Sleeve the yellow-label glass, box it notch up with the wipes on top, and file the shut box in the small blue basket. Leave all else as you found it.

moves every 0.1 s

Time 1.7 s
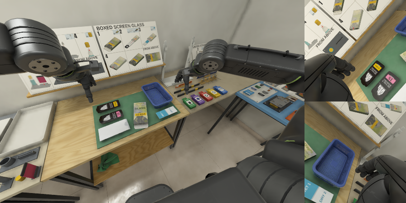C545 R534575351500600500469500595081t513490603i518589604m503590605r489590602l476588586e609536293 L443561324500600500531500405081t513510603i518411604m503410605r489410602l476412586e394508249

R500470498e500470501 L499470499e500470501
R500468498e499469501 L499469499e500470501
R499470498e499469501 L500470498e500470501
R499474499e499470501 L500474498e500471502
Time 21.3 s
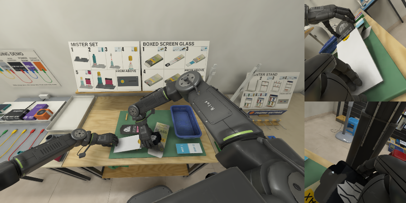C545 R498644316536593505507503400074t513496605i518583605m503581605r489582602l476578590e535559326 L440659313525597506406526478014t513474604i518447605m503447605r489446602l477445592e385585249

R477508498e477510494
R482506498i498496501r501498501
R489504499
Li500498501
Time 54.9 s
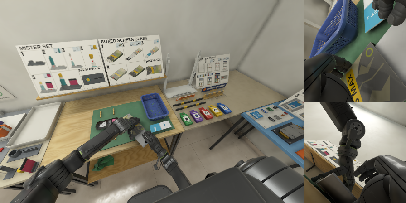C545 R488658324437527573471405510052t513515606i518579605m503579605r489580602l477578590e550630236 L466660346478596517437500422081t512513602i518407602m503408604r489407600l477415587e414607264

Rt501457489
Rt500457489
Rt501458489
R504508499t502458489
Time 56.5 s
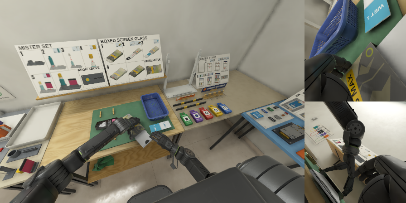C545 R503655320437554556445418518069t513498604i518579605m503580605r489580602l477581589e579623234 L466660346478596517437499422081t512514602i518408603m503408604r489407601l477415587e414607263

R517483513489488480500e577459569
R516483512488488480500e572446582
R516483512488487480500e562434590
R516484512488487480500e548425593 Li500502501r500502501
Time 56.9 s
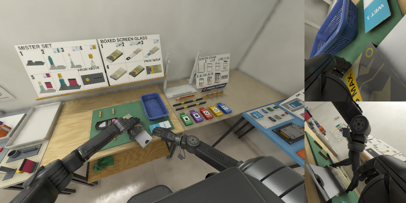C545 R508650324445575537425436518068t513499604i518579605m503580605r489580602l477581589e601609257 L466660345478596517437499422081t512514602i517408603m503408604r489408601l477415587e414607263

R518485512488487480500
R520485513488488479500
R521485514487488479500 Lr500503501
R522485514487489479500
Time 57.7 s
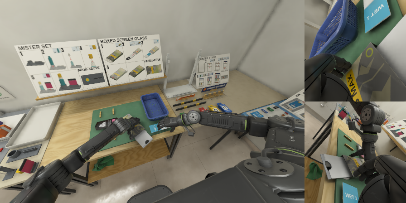C545 R519643330477597505403476509068t513499604i518579606m503580605r489580602l477581589e608577290 L466660345478596517437499422081t512515602i517408603m503408604r489407601l477415587e414607263

R499499510494514491500
R495503508496520494500
R492504507497524495500
R490505507498526496500
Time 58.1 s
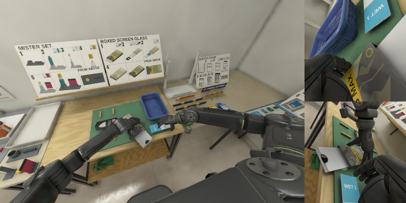C545 R519643333486599502404486523068t513499604i518579606m503580605r489580602l477581589e607577292 L466660345478596517437499422081t512515602i517408603m503408604r489407601l477415587e414607263

R489505507498527497500
R489505507498527498500
R490505508498527498500
R490505508499527497500
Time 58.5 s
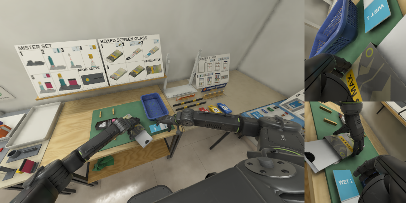C545 R516645336490600502415491552068t513499604i518579606m503580605r489580602l477581589e605582293 L466660345478596517437499422081t512515602i517408603m503408604r489407601l477415587e414607263

R491505508499527497500
R491505508499528497500
R490505508498528497500
R490506508498527497500
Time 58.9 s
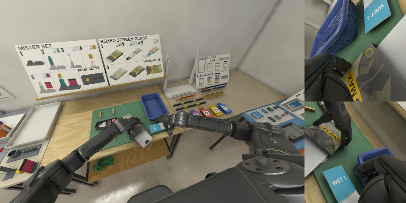C545 R513647339494600502433494574068t513499604i518579606m503580605r489580602l477581589e600590293 L466660345478596517437499422081t512514602i517408603m503408604r489407601l477415587e414607263

R490506508498527497500
R491506507498526496500
R491505506498525496500e474520508
R493505505498521497500e478515508
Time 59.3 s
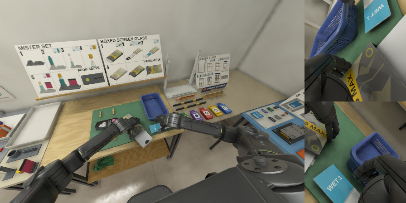C545 R511649341498600501456498590068t513499604i518579606m503580605r489580602l477581589e593598293 L466660345478596517437499422081t512514602i517408603m503408604r489407601l477415587e414607263

R495504504499515498500
R497502502500509499500
hold
R499500499500502499500
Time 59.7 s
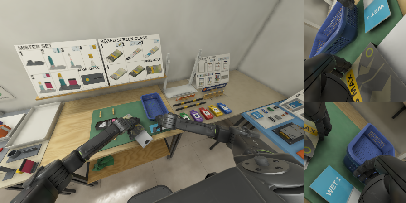C545 R510650342500600500469500595068t513499604i518579606m503580605r489580602l477581589e589601295 L466660345478596517437499422081t512514602i517408603m503408604r489407601l477415587e414607263

hold
hold
hold
R499504501
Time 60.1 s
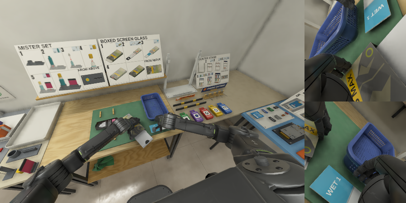C545 R509650342500600500469500595068t513499604i518579606m503580605r489580602l477581589e589601295 L466660345478596517437499422081t512514602i517408603m503408604r489407601l477415587e414607263

R499508503
R498515505
R498519507
R498521506
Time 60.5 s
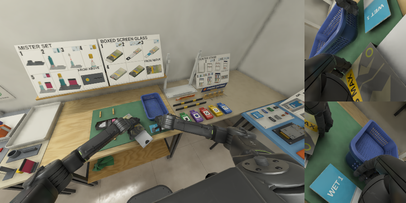C545 R509654344500600500469500595068t513499604i518579606m503579605r489580602l477581589e587602295 L466660345478596517437499422081t512514602i517408603m503408604r489407601l477415587e414607263

R498519504
R499515502m501500500
R499511501
hold
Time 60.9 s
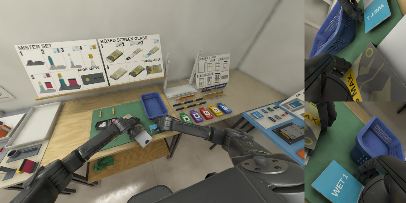C545 R509659345500600500469500595068t513499604i518579606m504579605r489580602l477581589e586604294 L466660345478596517437499422081t512514602i517408603m503408604r489407601l477415587e414607263

hold
Rm500501500
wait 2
Rt500506500i500495500m500494500r500495500l500495502
Ri500490500m500490500r500490500l500491502
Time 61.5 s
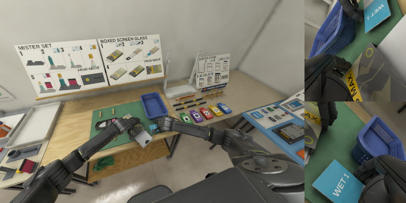C545 R509660345500600500469500595066t513500604i518579606m504579605r489579602l477580590e585604294 L466660345478596517437499422081t512514602i517408603m503408604r489407601l477415587e414607263

Rt500506500i500496500m500495500r500495500l500494502
Rt500506500i500496500m500495500r500495500l500496501
Rt500504501i500501500m499500500r500495500l500496500
Ri500499500m500499500l500496500
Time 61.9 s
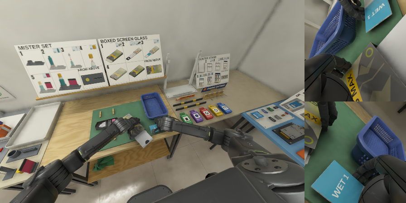C545 R509660345500600500469500595056t513505604i518573606m504573606r489572602l477572592e585604294 L466660345478596517437499422081t512514602i517408603m503408604r489407601l477415587e414607263

Rr500501500
Rt499504500r500501500
Rr500499500
Rt500503500r500499500
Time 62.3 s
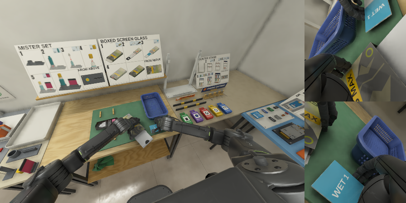C545 R509660345500600500469500595056t513505605i518573606m504573606r489573602l477570592e585604294 L466660345478596517437499422081t512514602i517408603m503408604r489407601l477415587e414607263

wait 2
R500497499
R501494498
R501490495500498500500
R503486491500495500500
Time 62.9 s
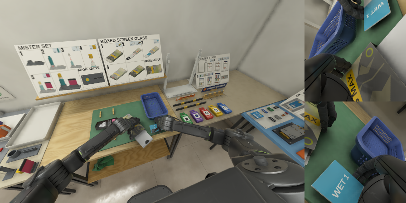C545 R509658345500600500469500595056t513505605i518573606m504573606r489572602l477570592e586604294 L466660345478596517437499422081t512514602i517408603m503408604r489407601l477415587e414607263

R504485485500489500500
R506485479500484500500
R507486475500479500500
R508487473500476500500
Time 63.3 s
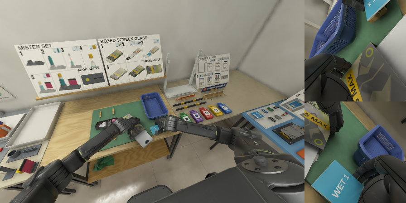C545 R510654340500600500456500590056t513505605i518573606m504573606r489572602l477570592e592600293 L466660345478596517437499422081t512514602i517408603m503408604r489407601l477415587e414607263

R506489473500475500500
R503492474500474500500
R499495476499474500500
R496497478499473500500e510482505
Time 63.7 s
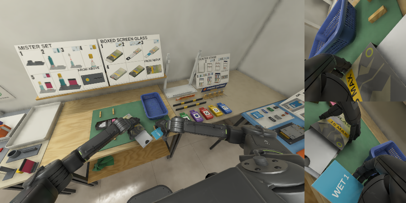C545 R512651332501600501434500575056t513505605i518573606m504573606r489572602l477570592e598594292 L466660345478596517437499422081t512514602i517408603m503408604r489407601l477415587e414607263

R495498479499473500500
R494498480500473500500
R494498480500474501500
R494498480500474501500
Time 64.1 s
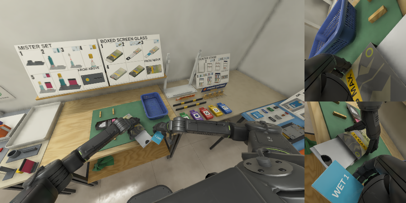C545 R510651326501600501415500553056t513505605i518573606m504573606r489572602l477570592e600589294 L466660345478596517437499422081t512514602i517408603m503408604r489407601l477415587e414607263

R494499480499474500500
R494499479499473500500
R494499479499473500500
R494499479500473500500
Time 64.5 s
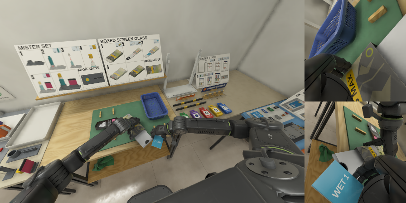C545 R508651319500600500404500527056t513505605i518573606m504573606r489572602l477570592e600586296 L466660345478596517437499422081t512514602i517408603m503408604r489407601l477415587e414607263

R493499480500474500500
R493499481500474500500
R492500483499474500500
R492501487498474500500
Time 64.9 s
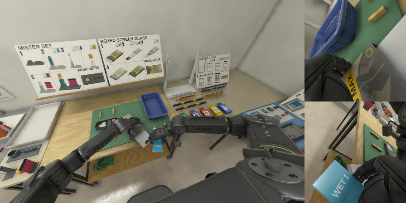C545 R506651314500600500400500499056t513505605i518573606m504573606r489572602l477570592e598585299 L466660345478596517437499422081t512514602i517408603m503408604r489407601l477415587e414607263

R491502491497474499500
R490504495496474499500
R488504497496474498500
R488505499496474498500
